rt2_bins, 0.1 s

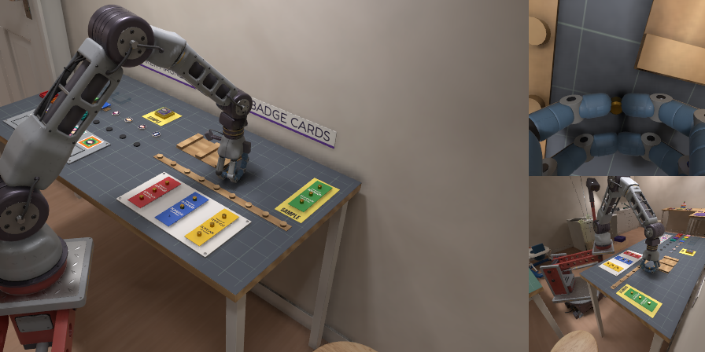R 601 -514 803, 0 0 -100, 83 -55 0, 7, tips 19 -11 130, 18 11 130, -18 6 129, -18 -6 130. Base. Camera -576 -355 1657, 80 -17 -58, -18 -98 5

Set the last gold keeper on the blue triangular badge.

0 123 132 134 127 128 129 255 128 128 128 128 128 128 128 128 128 128 128 128 128 128 128
